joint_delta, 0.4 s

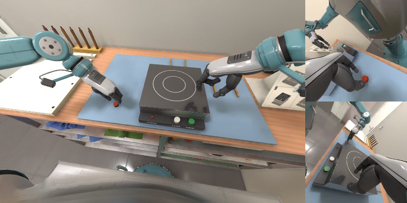R joints 114 61 -84 130 101 -62 3, 405 -141 141, 5 -2 -100, 38 93 0, 21, tips 15 22 124, 15 72 125, 6 43 75. L joints 113 68 -103 124 120 -59 -60, 387 197 55, 11 -2 -99, 24 97 0, 18, tips 15 -24 125, 15 -69 125, 7 -44 74. Torso joints 238. Base. Camera 168 9 391, 57 7 -82, 13 -99 0

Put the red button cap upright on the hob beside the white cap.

R500500500500500500500501t500499501i499500500m500501500 L464501488495475526480495t500495500i500504500m500500499 B500500500
